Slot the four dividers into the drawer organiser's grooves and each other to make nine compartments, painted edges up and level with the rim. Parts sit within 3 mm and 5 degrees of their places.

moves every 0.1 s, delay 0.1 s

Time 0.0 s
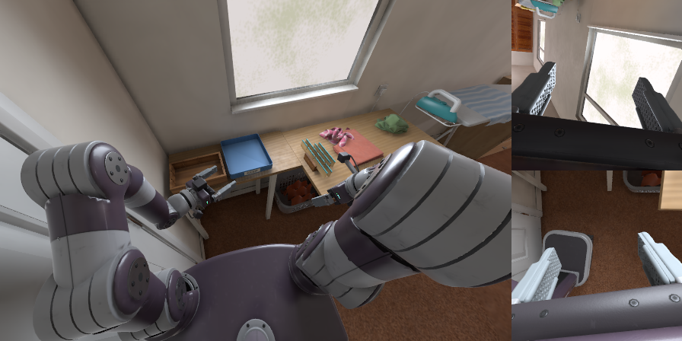C552 R562630321479592532587503550094e537533264 L473628341565518574425502566094e439550285 E488552

hold
B502498497
B507492489
R501500501 B513483478
B520474467
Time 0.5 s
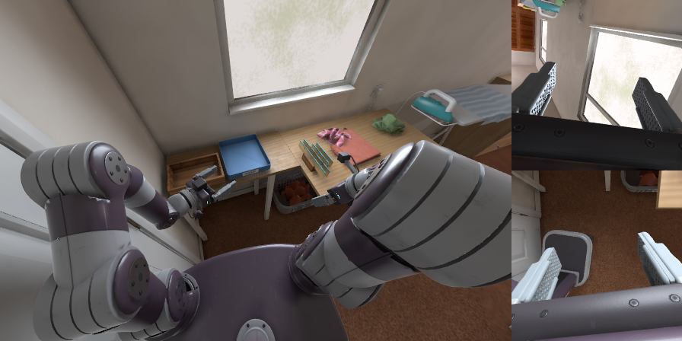C552 R562629322479592532587502550094e538533265 L474628341565518574425502566094e439550285 E488552

R504502504 B526466458
L503500503 B531459449
B534454442
B537449436
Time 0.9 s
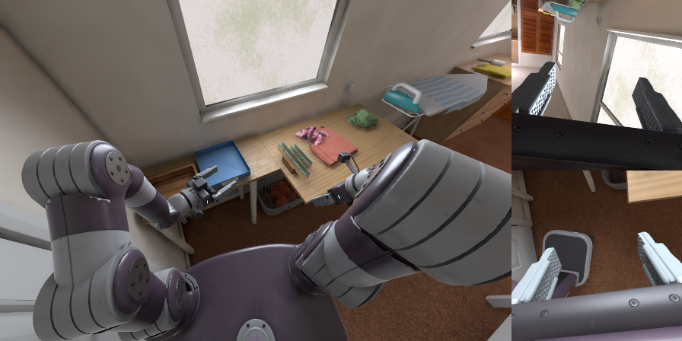C552 R562630321479592532587503550094e538533264 L473628341565518574425502566094e440550285 E488552

B539447433
B541444430
B540445431
B539447433
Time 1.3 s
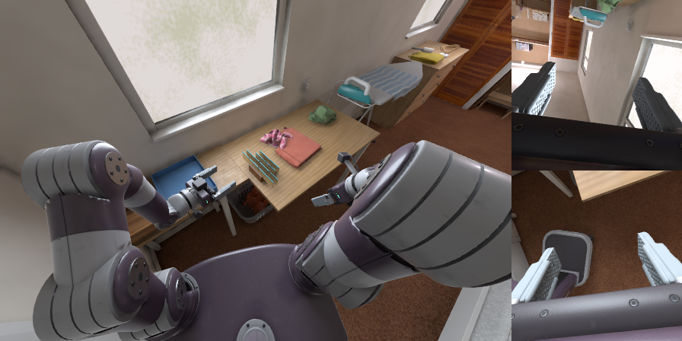C553 R562630321479592532587503550094e537532263 L473629341565519574425502566094e439550284 E488552

B536450437
B534454442
B529461450
B525467458
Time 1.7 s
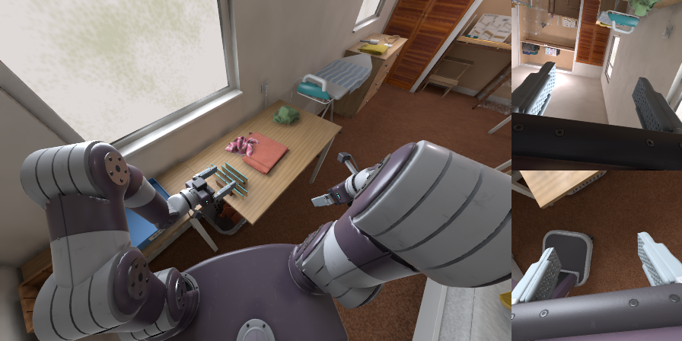C553 R561630321478592532587503550094e535532262 L473628341565519574425502566094e436550280 E488552

B519475469
B514483479
B506493490
hold
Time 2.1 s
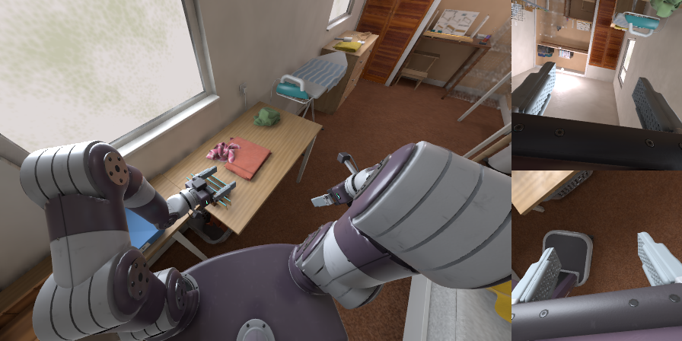C553 R561630320478592532587503550094e536533262 L473629340565519574425502566094e437550283 E488552

hold
hold
hold
hold
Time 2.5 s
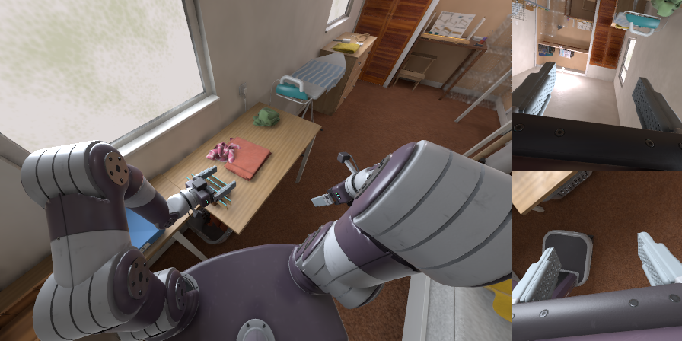C552 R562630321479592532587503550094e538533264 L473628341565518574425502566094e439550285 E488552

hold
hold
hold
E505500
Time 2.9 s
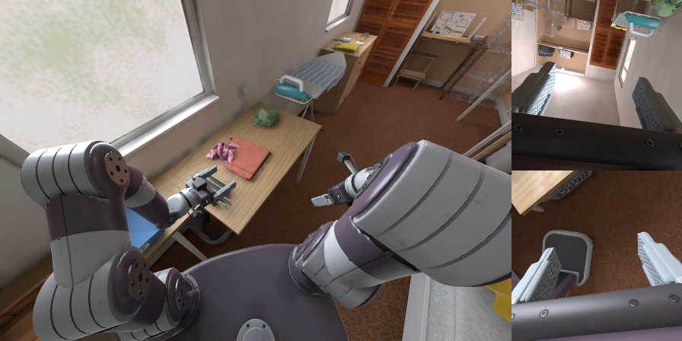C552 R562630321479592532587503550094e537533264 L473628341565518574425502566094e439550285 E488552

E523499
E553498
E587496
E617495
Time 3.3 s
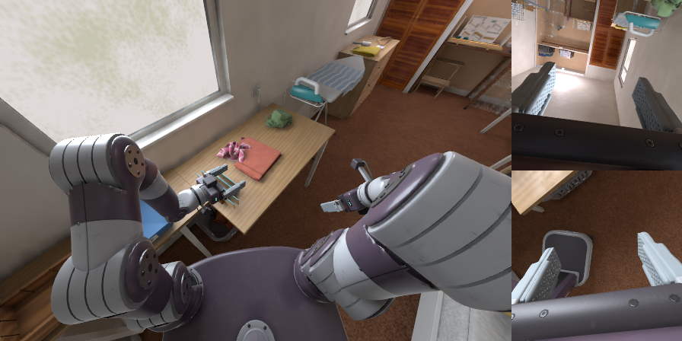C552 R572630313483592534592503539094e541533259 L487629344574518565434502575094e446550292 E495552

E635494
E641494
E632495
E610496
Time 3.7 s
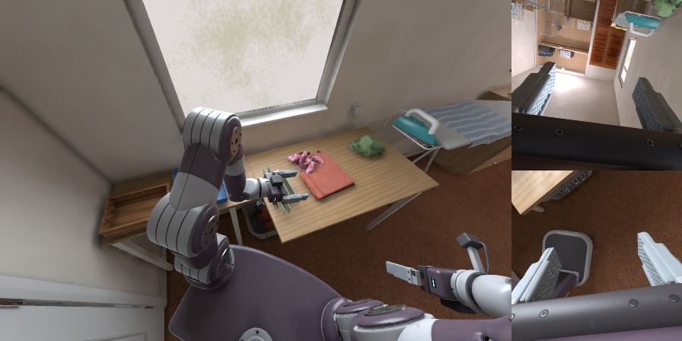C551 R606630262504592538599503484094e551533234 L551629334597518516484502599094e488551312 E527550

E577497
hold
hold
hold
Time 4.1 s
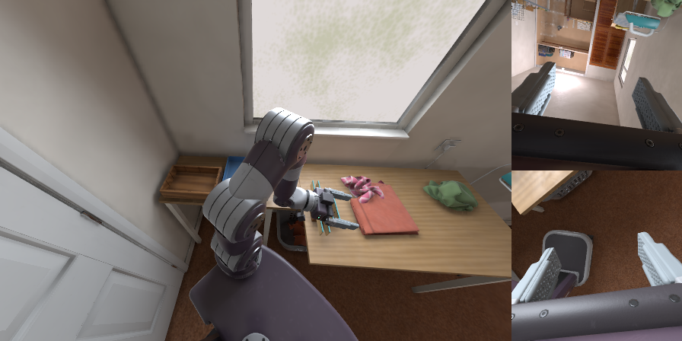C550 R611631227516592535588503453094e550533217 L582629312597518483516502599094e516551312 E546550

hold
hold
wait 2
L502496500503502499460
L506492501507504497460
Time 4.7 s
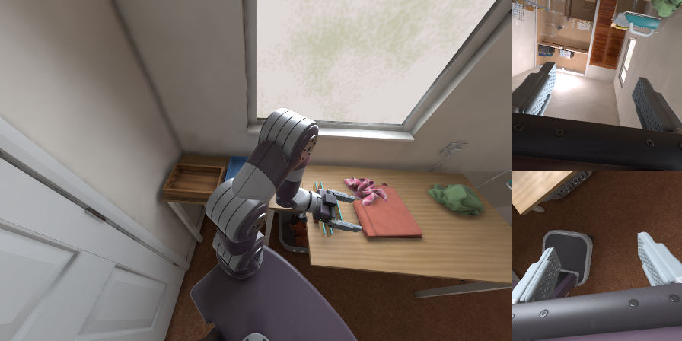C550 R611631226516592535588503452094e550533217 L583629311597518482518501598094e517551312 E547550

L509489501511507495460
L511488501513509494461
L512490502515510493500
L511493501515510493500
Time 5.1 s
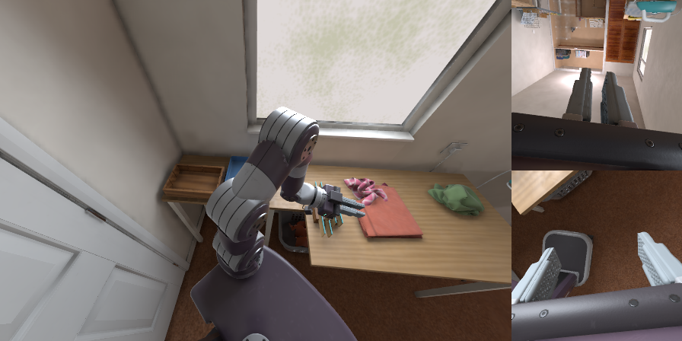C550 R611631226516592535588503452094e550533217 L587625312595515474528483595016e517551311 E547550

L510494501515509492500
L510495501515509492500
L509497501515509492500
L508499501515509492500
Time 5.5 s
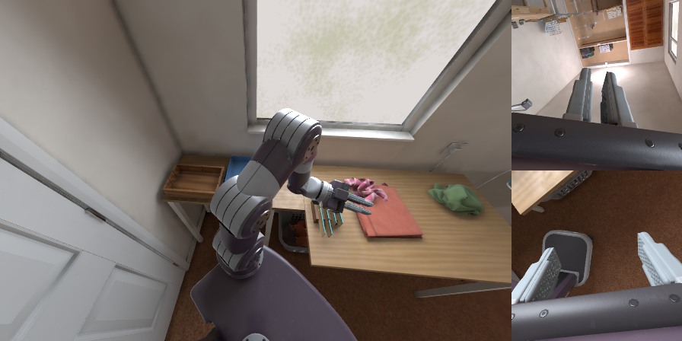C550 R611631226516592535588503452094e550533217 L592623313592511463539456581016e520553314 E547550

L508499501515509492500
L507499501514509492500
L507500501514509492500
L506501502514509492500
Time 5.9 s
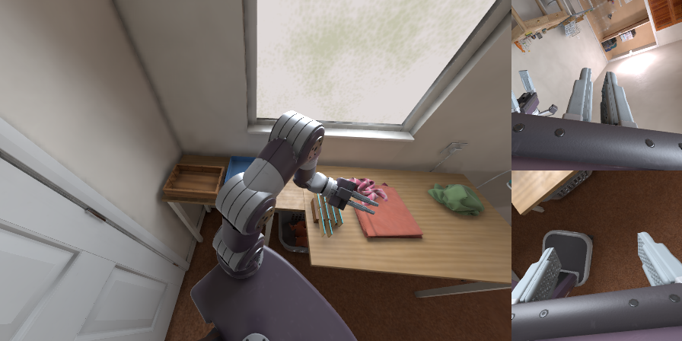C550 R611631226516592535588503452094e550533217 L596623313587510452542436564016e523556317 E547550

L506502501515509491500
L505502501514509491500
L504503501514509491500
L504503502514509491500
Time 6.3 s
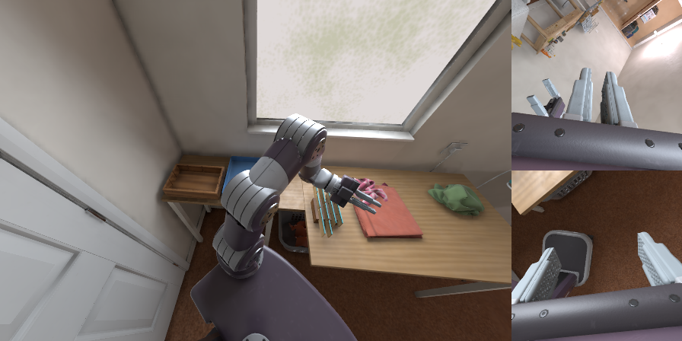C550 R611631226516592535588503452094e550533217 L598624314582510444541421545016e525559320 E547550

L504503502514509491500
L503504502514509490500
L502505502514508490500
L502506502514508490500
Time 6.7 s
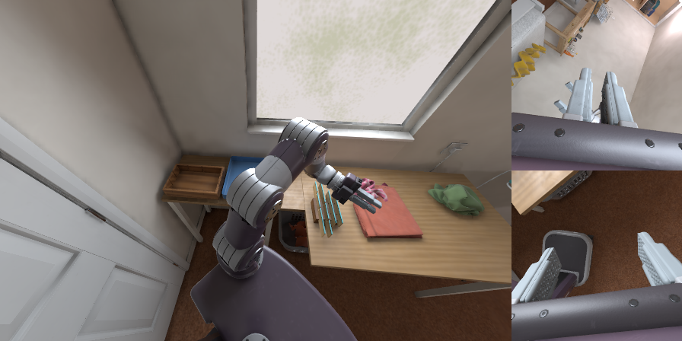C550 R611631226516592535588503452094e550533217 L600626315575512434532407519016e528564323 E547550

L502506502513509491500
L501507502513509491500
L501507502513509490500
L500508503513510490500
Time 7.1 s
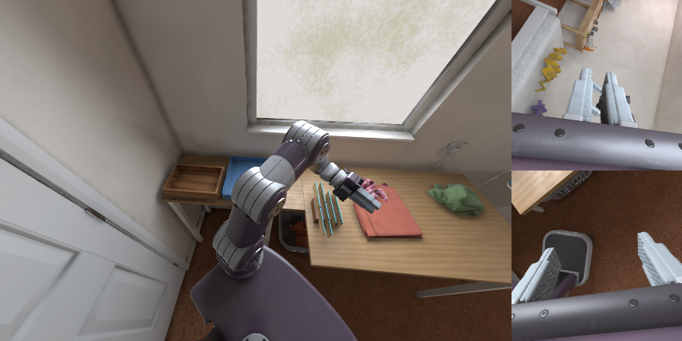C550 R611631226516592535588503452094e550533217 L601630316567516427519402496016e531568326 E547550

L500508503513510490500
L500508504513509490500
L499509504513509489500
L498510504513510489500
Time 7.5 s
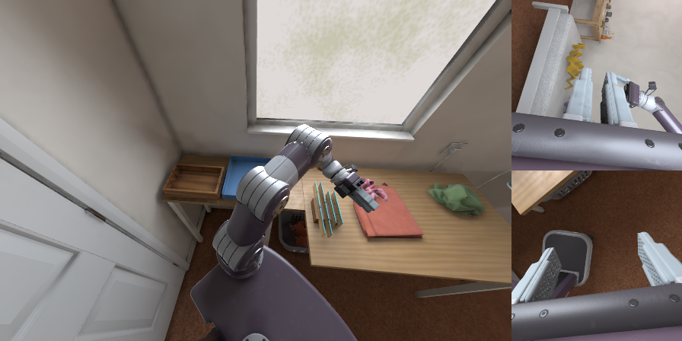C550 R611631226516592535588503452094e550533217 L601633317560520422505403478016e533571328 E547550

L498510504513510490500
L499511504512510490500
L498511505512511490500
L497511506512511490500
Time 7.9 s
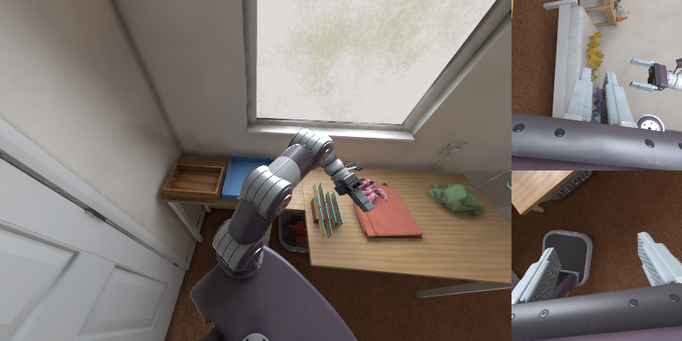C550 R611631226516592535588503452094e550533217 L600639320549527417482410460016e536577331 E547550

L497512506512510490500
L497512506512511489500
L497512506512511489500
L497513507512511490500
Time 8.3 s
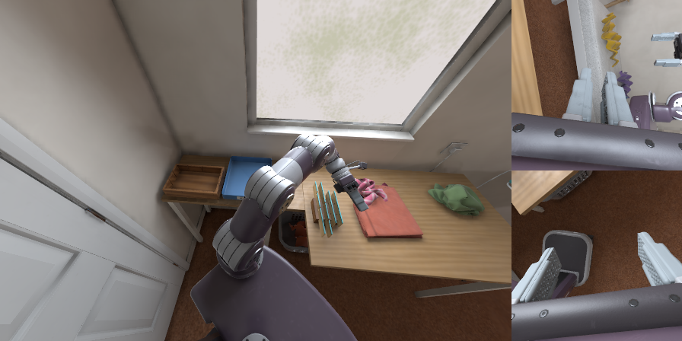C550 R611631226516592535588503452094e550533217 L599644323541535416462423450016e538582332 E547550

L496513507511512490500
L496513508511512490500
L496514509511512490500
L495514509511512490500
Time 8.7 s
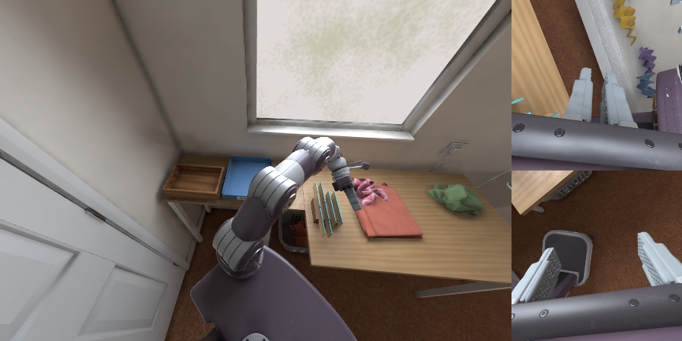C550 R611631225516592535588503452094e550533217 L598650326531544416442439447016e540587334 E547550

L495513509511512490500
L495513509511513490500
L495514510511513491500
L494515511510513491500
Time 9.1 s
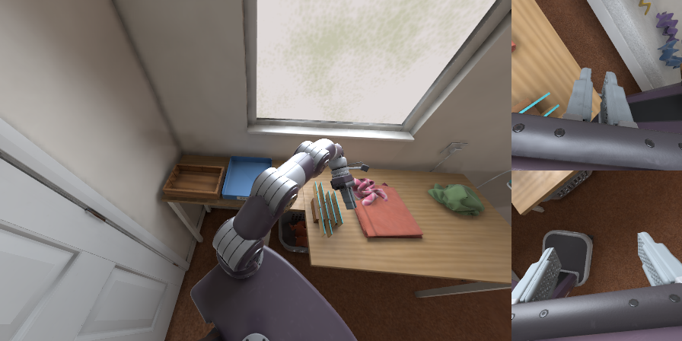C550 R611631225516592535588503452094e550533217 L596656331522553418424457451016e541591336 E547550

L494514511510513491500
L494514511510514491500
L494514512510514492500
L493515513510514492500
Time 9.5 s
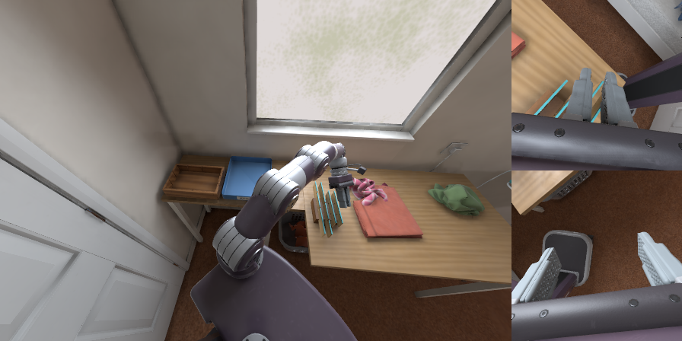C550 R611631225516592535588503452094e550533217 L594663336513562423411473463016e543596337 E547550

L493515513510514492500
L493515513510515492500
L493514514510515493500
L492515514509515493500
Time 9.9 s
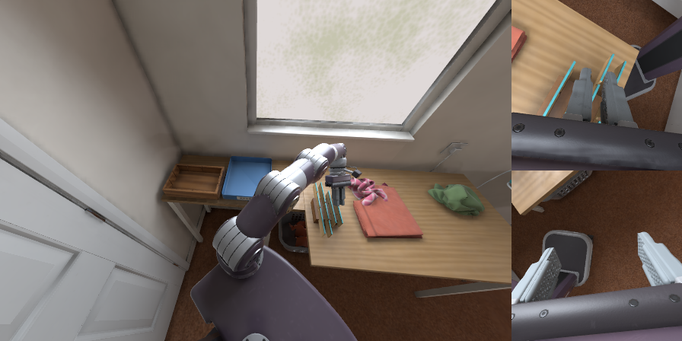C550 R611631225516592535588503452094e550533217 L591670342505571430402489481016e544601338 E547550

L492517515509516493500
L492518515509515494500
L494517512508513495500
L495515509506510497500
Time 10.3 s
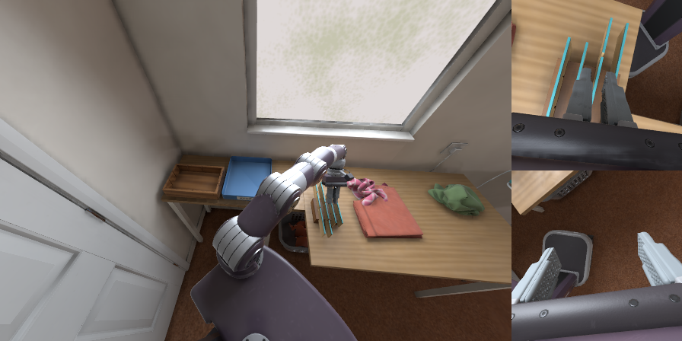C550 R611631225516592535588503452094e550533217 L588676348498578438400498500016e544605338 E547550

L497509505504505498500
hold
hold
hold
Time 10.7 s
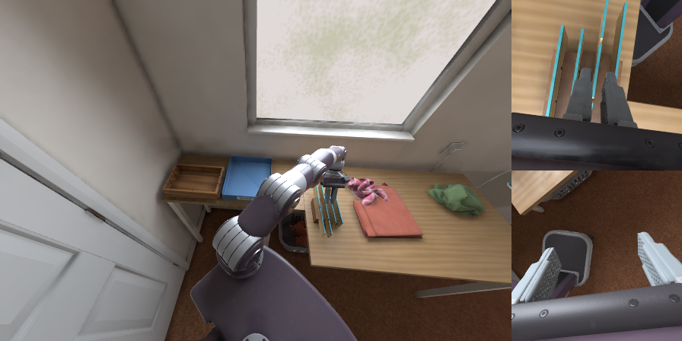C550 R611631225516592535588503452094e550533217 L587680350496581441400500507016e545607338 E547550

L499499499
hold
L499504500500500501500
L499513500
L498520500500500501500
L499522500500500501500
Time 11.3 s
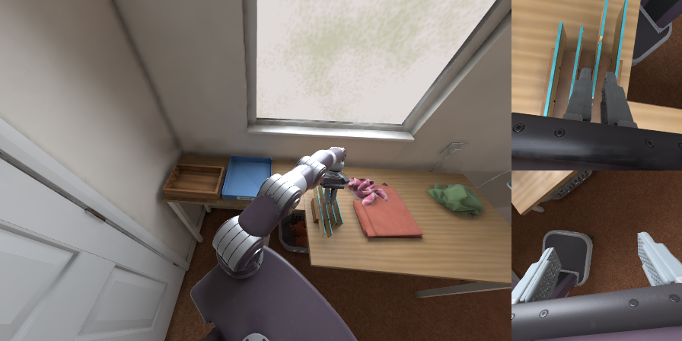C550 R611631225516592535588503452094e550533217 L587682350495581441400499507016e545610338 E547550

L499518499
L499511499
L499505499
hold
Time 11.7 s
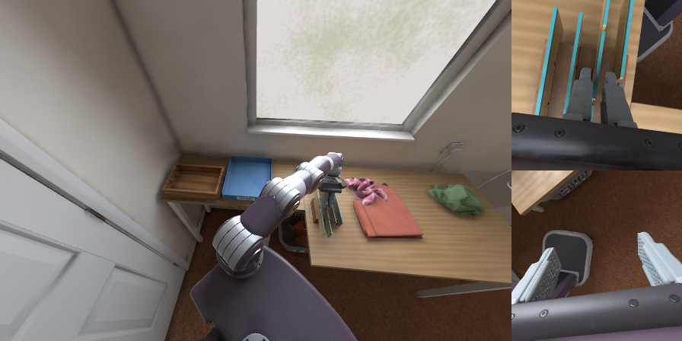C550 R611631225516592535588503452094e550533217 L587690349494581441400498507016e545617338 E547550

hold
L500499500500500500484
hold
hold
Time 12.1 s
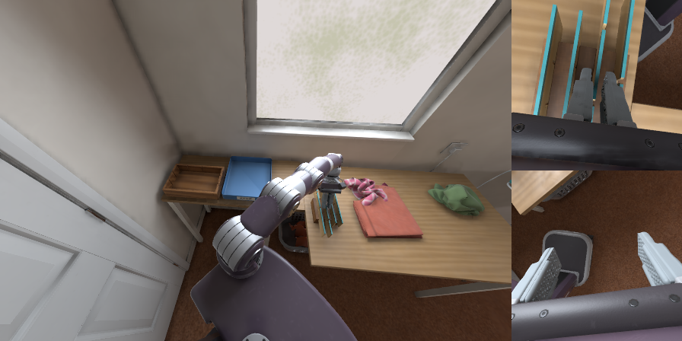C550 R611631225516592535588503452094e550533217 L587691350494581441400498507003e546617339 E547550

hold
L499497499
L499488499
L499477500
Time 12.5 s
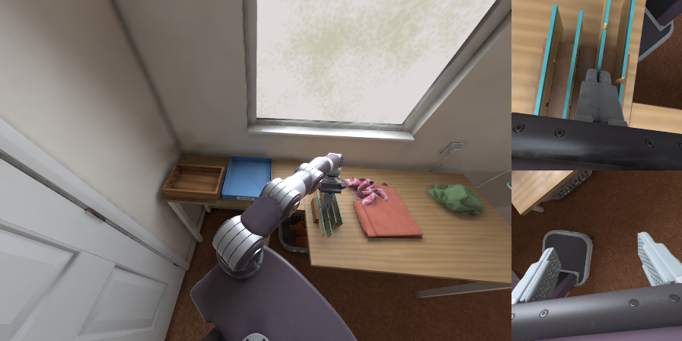C550 R611631225516592535588503452094e550533217 L587690350494581441400498507003e546617339 E547550

L499466500
L497461500500499500500
L493466504500493500500
L487477508500487500500
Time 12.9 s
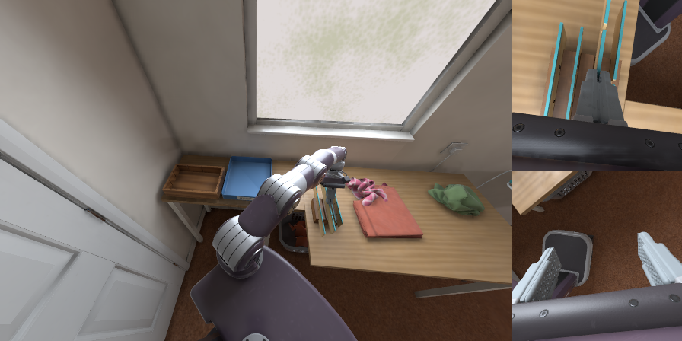C550 R611631225516592535588503452094e550533217 L587678350495581442400498506003e545606338 E547550

L483487513500484500500
L482491515500482500500
L482494516500481500500
L482496516500480500500
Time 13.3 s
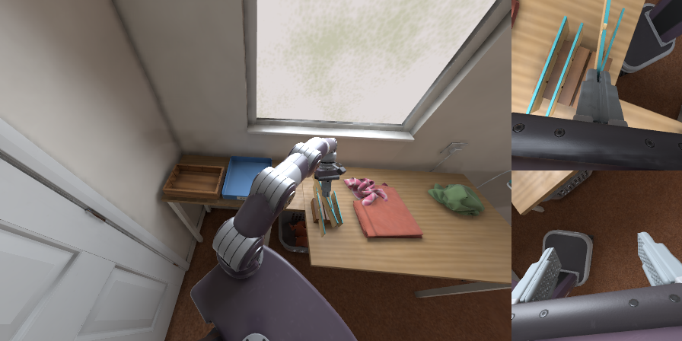C550 R611631225516592535588503452094e550533217 L581671355508581442401499484003e537595340 E547550

L482497516500480500500
L482497516501481500500
L481497516501481500500
L481498515500481500500
